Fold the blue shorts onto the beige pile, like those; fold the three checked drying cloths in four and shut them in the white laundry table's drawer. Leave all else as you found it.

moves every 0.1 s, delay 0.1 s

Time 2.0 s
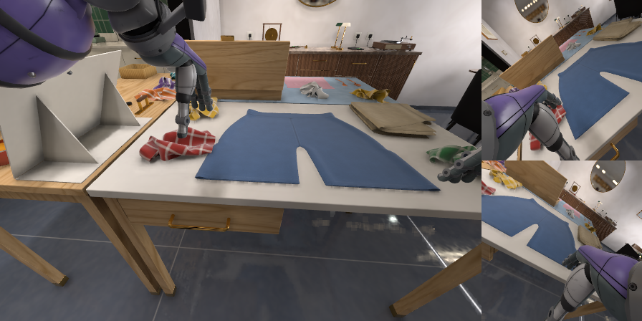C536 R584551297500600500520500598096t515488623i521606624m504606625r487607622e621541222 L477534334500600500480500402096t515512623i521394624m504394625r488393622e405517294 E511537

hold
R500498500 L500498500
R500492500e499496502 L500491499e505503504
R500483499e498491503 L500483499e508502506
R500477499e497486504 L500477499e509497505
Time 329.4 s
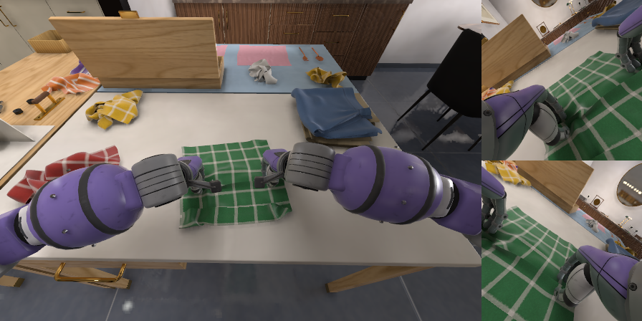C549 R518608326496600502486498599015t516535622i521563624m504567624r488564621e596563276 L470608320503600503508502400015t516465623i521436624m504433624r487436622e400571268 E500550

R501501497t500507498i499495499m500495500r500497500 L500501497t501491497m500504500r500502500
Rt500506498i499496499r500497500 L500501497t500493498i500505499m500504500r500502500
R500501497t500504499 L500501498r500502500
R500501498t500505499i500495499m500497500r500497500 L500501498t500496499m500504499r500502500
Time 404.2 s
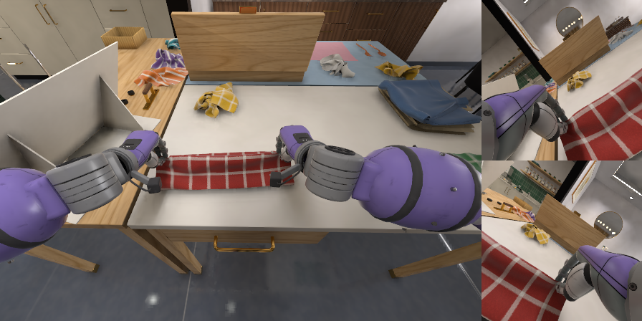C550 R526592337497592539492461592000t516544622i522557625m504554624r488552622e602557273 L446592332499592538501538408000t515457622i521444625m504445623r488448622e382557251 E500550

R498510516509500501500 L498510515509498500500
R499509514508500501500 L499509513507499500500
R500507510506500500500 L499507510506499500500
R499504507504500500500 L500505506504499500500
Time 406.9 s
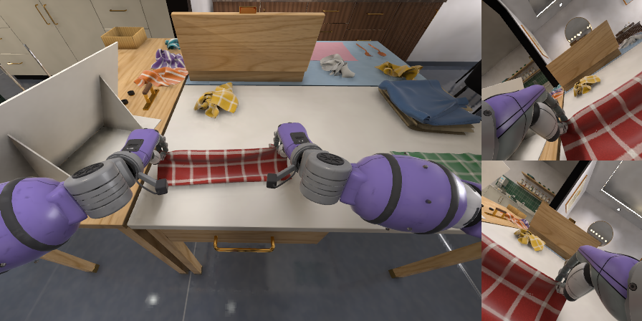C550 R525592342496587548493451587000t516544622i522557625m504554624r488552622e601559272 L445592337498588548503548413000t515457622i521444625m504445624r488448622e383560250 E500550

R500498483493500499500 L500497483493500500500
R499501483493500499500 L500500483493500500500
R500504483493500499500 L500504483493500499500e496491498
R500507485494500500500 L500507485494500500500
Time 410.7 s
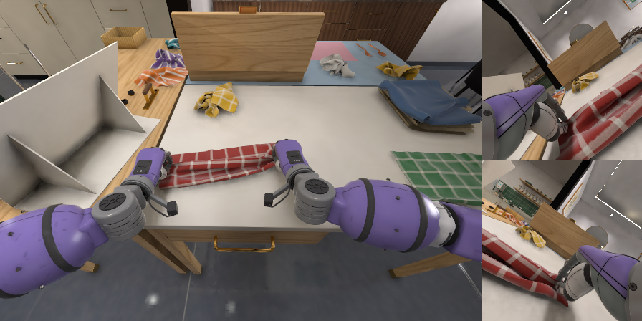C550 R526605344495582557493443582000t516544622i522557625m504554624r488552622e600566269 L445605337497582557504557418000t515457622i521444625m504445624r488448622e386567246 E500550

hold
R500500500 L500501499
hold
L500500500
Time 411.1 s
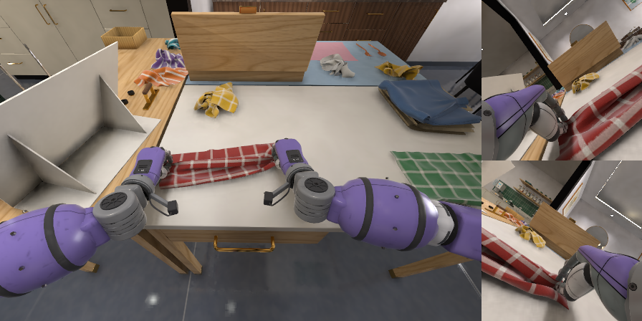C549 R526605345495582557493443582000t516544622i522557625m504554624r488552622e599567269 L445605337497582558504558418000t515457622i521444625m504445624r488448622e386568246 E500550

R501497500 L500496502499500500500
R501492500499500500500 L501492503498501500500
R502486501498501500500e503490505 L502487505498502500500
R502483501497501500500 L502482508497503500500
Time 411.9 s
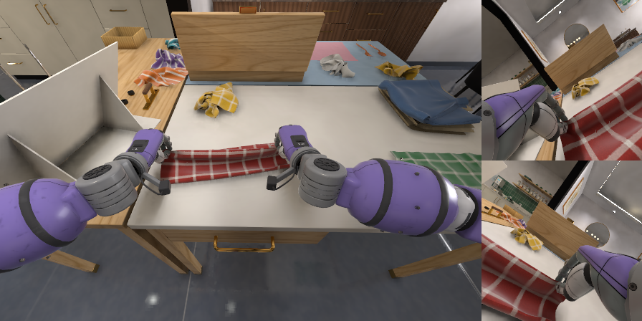C550 R527594345496585552494448585000t516544622i522557625m504554624r488552622e601561272 L446594342500585552499552415000t515457622i521444625m504445624r488448622e385562250 E500550

R501474504496501499500 L501474511497503500500
R501475505497501500500e499485510 L501475511497502500500
R501473505497501500500 L501474511497501500500
R501473506497500500500 L500473511497501500500
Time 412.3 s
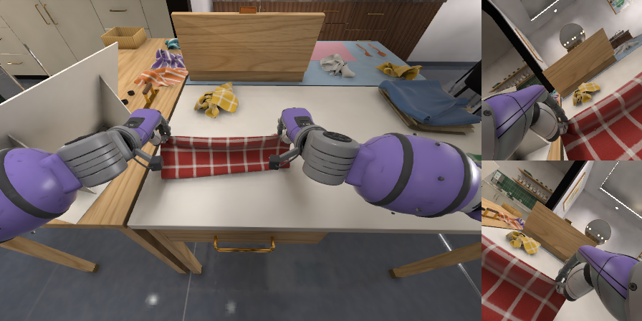C549 R527583347497588548495452588000t516544622i522557625m504554624r488552622e601555275 L447583346502588548496548412000t515457622i521444625m504445624r488448622e384557255 E500550

R500474506 L500474511498500500500
R500475508498500500500 L500474511498500500500
R500474510498500500500 L501474511498500500500
R500473511498500500500e496484510 L500473511e503488513
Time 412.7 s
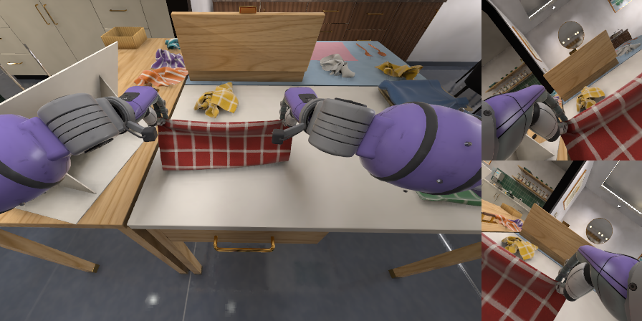C549 R527573350497589545495455589000t516544622i522557625m504554624r488552622e601550278 L447572351502590545495545411000t515457622i521444625m504445624r488448622e385553261 E500550

R500474511498500500500e495483510 L500475510499500500500
R500474512 L500474510498500500500
R500475513499500500500 L500475512
R500476514499500500500 L500475513499500500500
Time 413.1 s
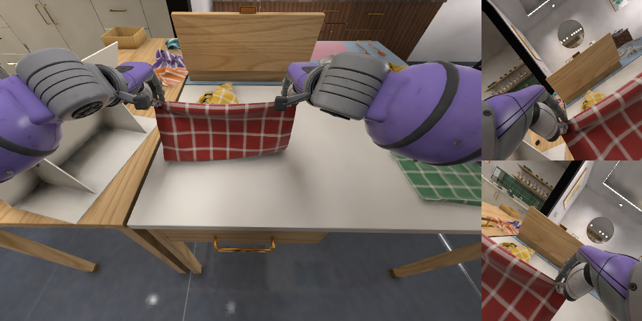C549 R528561355497590543495457590000t516544622i522557625m504554624r488552622e599542283 L447561356502591542495542409000t515457622i521444625m504445623r488448622e387548268 E500550

R500476515498500500500 L500476514499500500500
R500476516 L500476515498500500500
R500477517499500500500 L500477516
R500478517499500500500 L500478517499500500500
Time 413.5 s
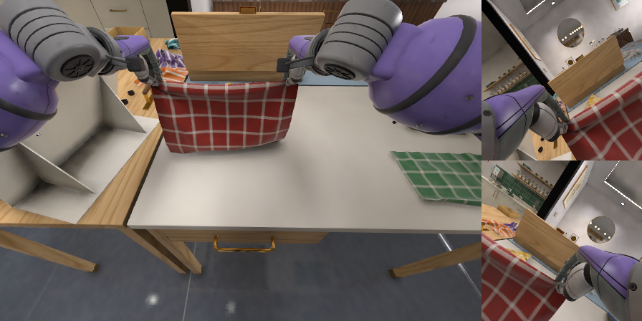C549 R527552361497591541495459591000t516544622i522557625m504554624r488552622e596539286 L447552361502592540495540409000t515457622i521444625m504445623r488448622e390545273 E500550

R500478518499500500500e491485509 L500479518
R500480519499500500500 L500480519499500501500
R500482521499500500500 L500482521
R500486523499500500500 L500486523499500500500
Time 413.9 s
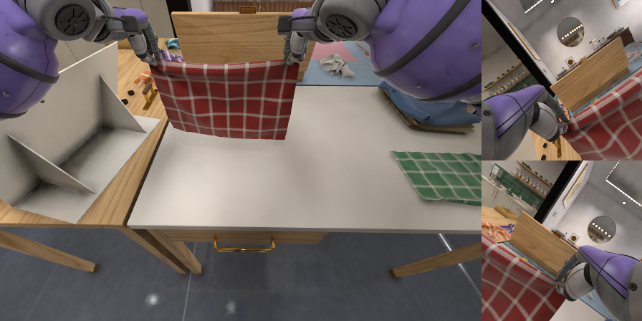C549 R527544368497592539495461592000t516544622i522557625m504554624r488552622e593533289 L447543368502592539495539408000t515457622i521444625m504445623r488448622e395542279 E500550

R500492525499500500500 L500492525499500500500
R500497527499500500500 L500497527499500500500e515491515
R500501528498500499500 L500502528498500500500
R500503526 L500504526
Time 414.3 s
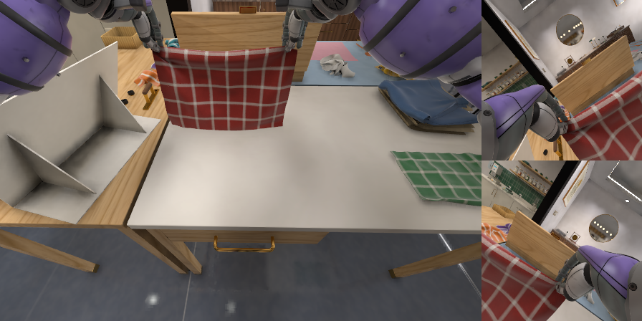C550 R527541379498593537495463593000t516544622i522557625m504554624r488552622e587531293 L447541379502593536495536407000t515457622i521444625m504445623r488448622e401538286 E500550

R500503516 L500503516
R501502506 L500501506
R500500500 L500499500
hold
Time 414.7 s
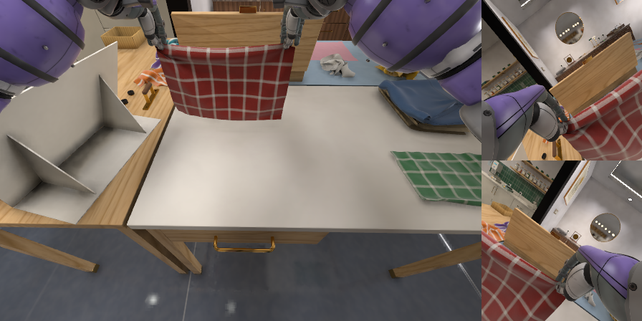C550 R528542385498593536495464593000t516544622i522557625m504554624r488552622e582530296 L447542385502593536495536407000t515457622i521444625m504445623r488448622e405537289 E500550

hold
R500508502498500500500 L499508502498499500500
R500516502497500500500 L500516502497500500500
R500521496497500500500e503507498 L500521496497500500500
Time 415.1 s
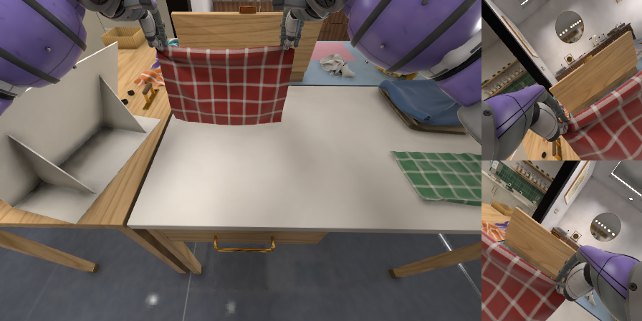C549 R527544385498594534495466594000t516544622i522557625m504554624r488552622e582531296 L447544385502594534496534406000t515457622i521444625m504445623r488448622e405538289 E500550

R500522488498500500500e509507495 L500522488498500500500
R500521483498500500500 L499521483498500500500
R500521482497500500500 L500521482497500500500
R500521482497500500500 L500521482497500500500
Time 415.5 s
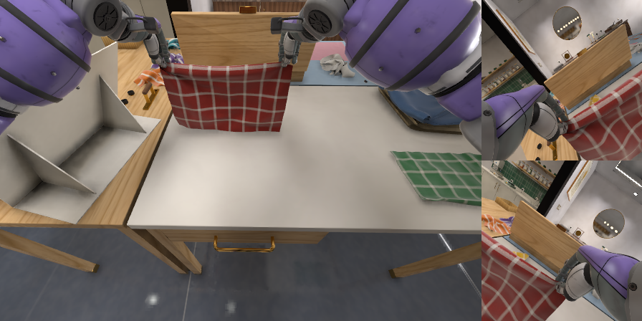C549 R527553380498595531495469595000t516544622i522557625m504554624r488552622e585534294 L447552380502595531495531405000t515457622i521444625m504445623r488448622e403542287 E500550

R500521482497500500500 L500521482497500501500
R500520481497500500500 L500520481497500500500
R500520480497500500500 L500519480497500500500
R500519480497500500500 L500519480497500500500
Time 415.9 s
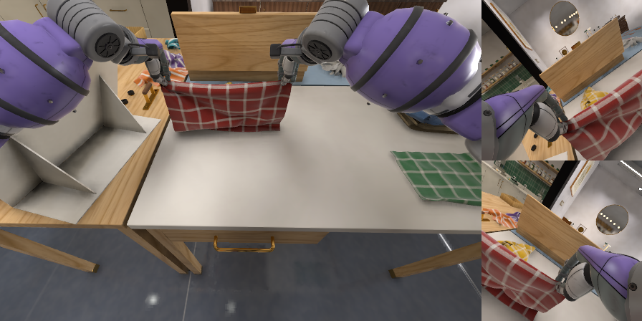C550 R527561372498596528495472596000t516544622i522557625m504554624r488552622e588538291 L447561372501596528495528404000t515457622i521444625m504445623r488448622e399546282 E500550

R500519480497500500500 L500519480497500500500
R500518481497500500500 L500519480497500500500
R500519480497500500500e508505493 L500519480497500500500e490502488
R500519480497500499500 L500519480497500500500
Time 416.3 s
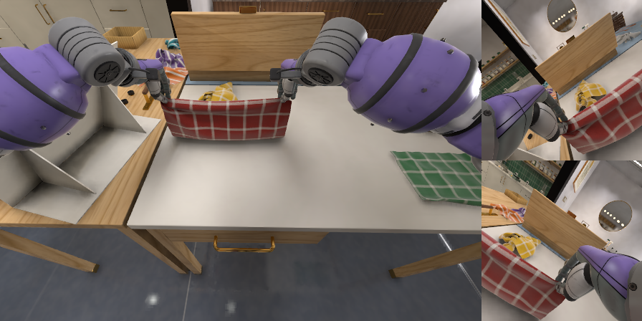C550 R527570363498597524495476597000t516544622i522557625m504554624r488552622e593542287 L447570363501597524495524403000t515457622i521444625m504445623r488448622e394549276 E500550

R500519481497500499500 L500519481497500500500
R500520481497500500500 L500520481497500500500
R500520481497500500500 L500519481497500500500
R500520481497500500500 L500519481496500500500
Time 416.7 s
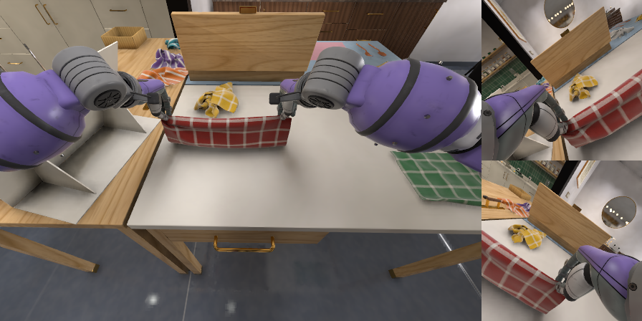C550 R527577356499598520495480598000t516544622i522557625m504554624r488552622e595545285 L447577355501598520495520402000t515457622i521444625m504445623r488448622e391550272 E500550

R500520481496500500500 L500520481496500501500
R500520481496500500500 L500520481496500500500
R499519481497500500500 L500519481497501500500
R500519481497500500500e504504494 L500519480497501500500
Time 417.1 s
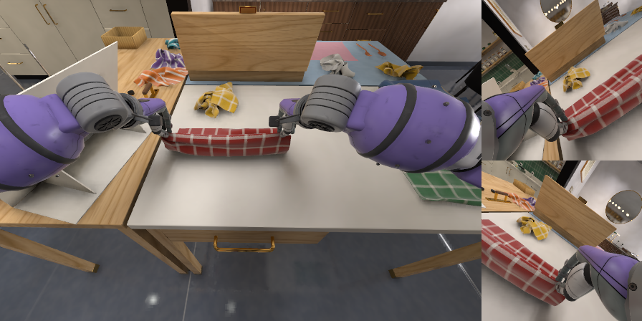C550 R527585347499599516495484599000t516544622i522557625m504554624r488552622e597549282 L447585347501599515495515401000t515457622i521444625m504445623r488448622e389552267 E500550

R500519480496500499500 L500519479496500500500
R500518480496500499500 L500518480496500500500
R500518479496500500500 L500518480497500500500
R500518479497500500500 L500518479497500501500
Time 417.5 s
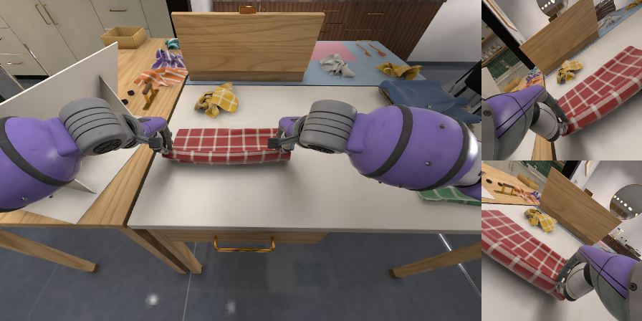C550 R527593339500599511495489599000t516544622i522557625m504554624r488552622e599551280 L447593339501599511495511401000t515457622i521444625m504445623r488448622e386554263 E500550

R500518479497500500500 L501518479496500501500
R500518479496500500500 L500518479496500500500
R500517479496500500500 L500517479496500500500
R500515481496500500500 L500515480496500500500
